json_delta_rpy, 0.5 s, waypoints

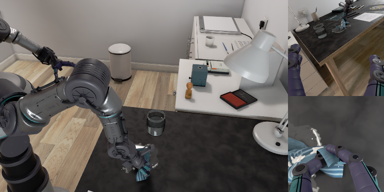R 254 -421 795, 46 -27 -85, -51 -86 0, 0, tips 0 -9 94, 8 -7 94, -8 9 94. L 331 130 913, -4 -98 -17, -93 9 -35, 83, tips 0 50 96, 8 -49 97, -8 -49 97. Camera -118 -731 1425, 61 54 -58, 67 -75 0

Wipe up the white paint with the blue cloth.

{"right": {"position": {"x": 50.3, "y": -14.8, "z": 1.4}, "rotation": {"roll": 0.1, "pitch": -0.1, "yaw": -0.1}, "thumb": {"thumb_x": 0.0, "thumb_y": 10.2, "thumb_z": -5.4}, "index": {"index_x": 0.0, "index_y": -7.9, "index_z": -4.6}, "middle": {"middle_x": 0.0, "middle_y": 0.4, "middle_z": -0.2}}}
